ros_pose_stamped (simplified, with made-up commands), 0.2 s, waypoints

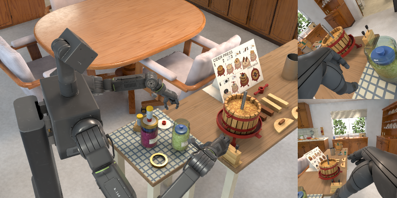R 523 -276 435, 24 75 -62, 96 -7 29, 81, tips 13 -10 103, 18 89 104, 3 90 105, -11 90 102, -24 88 86. L 607 215 193, 5 -13 -99, -94 34 -9, 23, tips 13 -15 104, 13 -64 106, 5 -37 62, -9 -34 55, -18 -33 50. Base. Camera -104 -1075 1441, 32 71 -63, 92 -40 1
right_pose: {position: {x: 0.5229, y: -0.2764, z: 0.4350}, orientation: {x: -0.614, y: -0.656, z: -0.395, w: 0.188}}
right_gripper: {position: 0.0806}
right_thumb: {thumb_x: 0.0125, thumb_y: -0.0103, thumb_z: 0.1033}
right_index: {index_x: 0.0178, index_y: 0.0890, index_z: 0.1043}
right_middle: {middle_x: 0.0033, middle_y: 0.0896, middle_z: 0.1053}
right_ring: {ring_x: -0.0106, ring_y: 0.0899, ring_z: 0.1022}
right_little: {little_x: -0.0236, little_y: 0.0878, little_z: 0.0858}
left_pose: {position: {x: 0.6073, y: 0.2151, z: 0.1935}, orientation: {x: 0.572, y: -0.817, z: 0.068, w: 0.017}}
left_gripper: {position: 0.0226}
left_thumb: {thumb_x: 0.0126, thumb_y: -0.0152, thumb_z: 0.1043}
left_index: {index_x: 0.0130, index_y: -0.0638, index_z: 0.1057}
left_middle: {middle_x: 0.0055, middle_y: -0.0370, middle_z: 0.0621}
left_ring: {ring_x: -0.0085, ring_y: -0.0338, ring_z: 0.0552}
left_little: {little_x: -0.0182, little_y: -0.0328, little_z: 0.0500}
base: {forward: 0.0000, left: 0.0000, turn_left: 0.000}

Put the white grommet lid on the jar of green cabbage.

right_pose: {position: {x: 0.5229, y: -0.2765, z: 0.4349}, orientation: {x: -0.614, y: -0.656, z: -0.395, w: 0.188}}
left_pose: {position: {x: 0.6046, y: 0.2601, z: 0.1548}, orientation: {x: 0.633, y: -0.766, z: 0.104, w: 0.035}}
left_gripper: {position: 0.0225}
left_thumb: {thumb_x: 0.0127, thumb_y: -0.0150, thumb_z: 0.1043}
left_index: {index_x: 0.0130, index_y: -0.0639, index_z: 0.1057}
left_middle: {middle_x: 0.0055, middle_y: -0.0370, middle_z: 0.0622}
left_ring: {ring_x: -0.0086, ring_y: -0.0337, ring_z: 0.0551}
left_little: {little_x: -0.0180, little_y: -0.0327, little_z: 0.0501}
